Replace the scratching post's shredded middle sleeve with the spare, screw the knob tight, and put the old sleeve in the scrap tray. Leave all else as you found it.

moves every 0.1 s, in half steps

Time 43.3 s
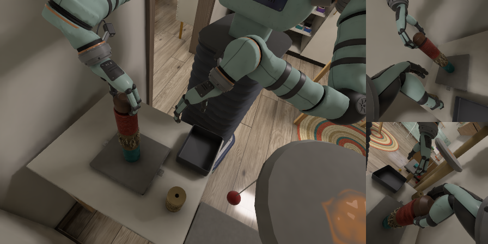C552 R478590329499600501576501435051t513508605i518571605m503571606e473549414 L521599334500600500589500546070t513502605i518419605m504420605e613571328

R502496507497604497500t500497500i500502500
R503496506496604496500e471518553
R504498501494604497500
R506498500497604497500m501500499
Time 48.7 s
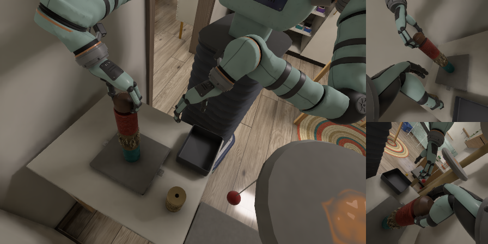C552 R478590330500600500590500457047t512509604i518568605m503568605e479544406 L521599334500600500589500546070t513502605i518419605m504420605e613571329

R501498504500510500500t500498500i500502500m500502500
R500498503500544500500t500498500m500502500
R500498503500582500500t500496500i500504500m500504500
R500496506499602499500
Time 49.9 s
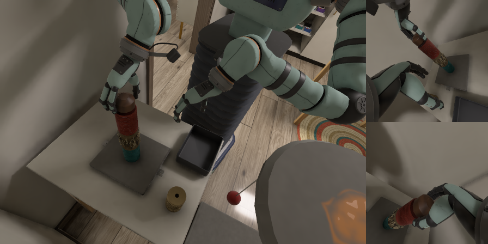C552 R478590330502600498428500431056t513505604i517573605m503573605e472555418 L521599334500600500589500546070t513502605i518419605m504420605e613571328

R501496501503606500500
R503498503504604501500
R504496501504604501500
R503496503504602501500
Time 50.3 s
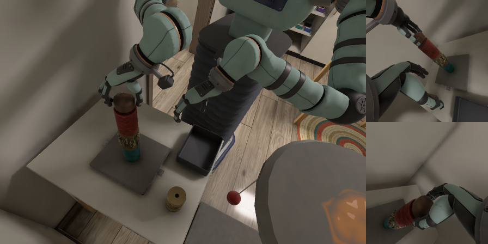C552 R478590329502600498400502504055t513505604i517573605m503573605e489556403 L521599334500600500589500546070t513502605i518419605m504420605e613571328

R503496503504596501500
R506498506504566501500
Re538474475
R503498508501504501500
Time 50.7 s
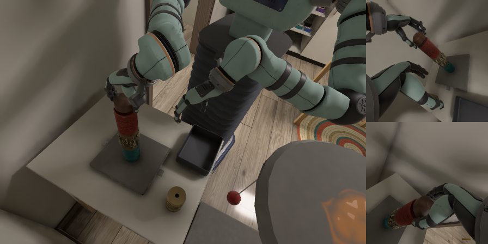C552 R478590329500600499413501550055t513505604i517573605m503573605e504546393 L522599334500600500589500546070t513502605i518419605m504420605e613571328

hold
Rt500501500i500499500m500499500
R501496504t500505500i500495500m500495500
R501496504500498500500
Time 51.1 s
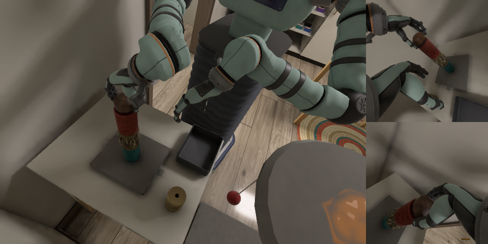C552 R478590330500600500413500550055t513505604i517573605m503573605e504547393 L521599334500600500589500546070t513502605i518419605m504420605e613571328

R501496504500496500500t500505500i500495500m500495500
R500496506500496500500t500502500i500499500m500499500e490498502
R502496507500488500500t501517498i500490499m501495499
R502496507500478500500t502530494i500481497m501491498
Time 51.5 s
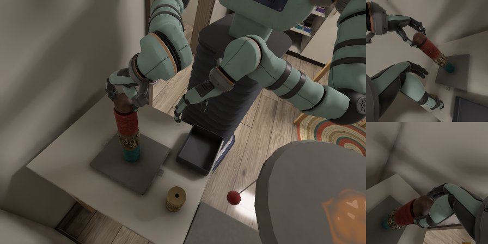C552 R478590329500600500411500545046t513510604i517569605m503568605e502548394 L521599334500600500589500546070t513502605i518419605m504420605e613571328

R499496504500454500500t503536490i500476495m501488497
R499494504499422499500t502532491i499478495m500489497
R500496506500404500500t503530492i499479496m500488497e412532565
R500498506500398500500t503524495i499483497m500491498
